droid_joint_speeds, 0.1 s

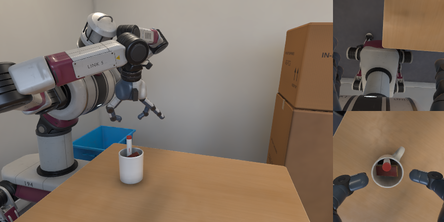R joints 156 61 85 108 -53 -99 14, 555 -256 201, -16 26 -95, 79 61 4, 52, tips 0 -35 131, 23 98 133, 0 35 135, -23 102 129. L joints 165 11 94 106 129 90 7, 459 -38 239, 0 0 -100, 0 -100 0, 126, tips 0 76 145, 23 -74 147, 0 -74 147, -23 -74 147. Torso joints 17. Camera 860 -934 428, -25 93 -26, 96 27 2

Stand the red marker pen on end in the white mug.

[0.10, -0.06, 0.03, -0.12, 0.09, -0.12, 0.01, 0.57, 0.000, 0.000, 0.000, 0.000, 0.000, 0.000, 0.000, 0.000, 0.000, 0.000, 0.000, 0.000, 0.00, 0.00, 0.00, 0.00, 0.00, 0.00, 0.00, 0.00, 0.000, 0.000, 0.000, 0.000, 0.000, 0.000, 0.000, 0.000, 0.000, 0.000, 0.000, 0.000, 0.000]
